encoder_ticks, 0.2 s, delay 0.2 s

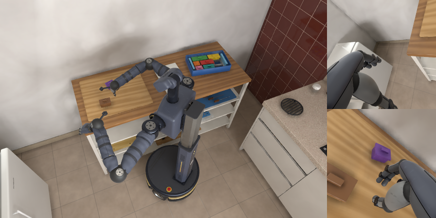R joints 97 6 -107 76 66 -89 112, 621 -25 105, -1 0 -100, 77 -63 0, 28, tips 15 25 125, 24 68 125, 7 68 125, -10 40 66, -22 39 60. L joints 95 96 -74 127 -102 78 -140, 418 414 243, 0 0 -100, -99 -15 0, 96, tips 15 12 123, 21 -106 124, 4 -106 125, -13 -107 122, -28 -104 102. Torso joints 702. Base. Camera -410 842 1572, 32 -52 -79, -84 -54 1
3147,2119,829,2916,2796,1040,3321,28,15,25,125,24,68,125,7,68,125,-10,40,66,-22,39,60,3124,3145,1203,3496,888,2934,458,96,15,12,123,21,-106,124,4,-106,125,-13,-107,122,-28,-104,102,702,0,0,2048

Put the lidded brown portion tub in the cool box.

3059,1926,916,2586,2715,1051,3184,28,15,25,125,24,68,125,7,68,125,-10,40,65,-21,39,59,3122,3146,1201,3500,885,2930,461,96,15,12,123,21,-106,124,4,-106,125,-13,-107,122,-28,-104,102,704,0,0,2048
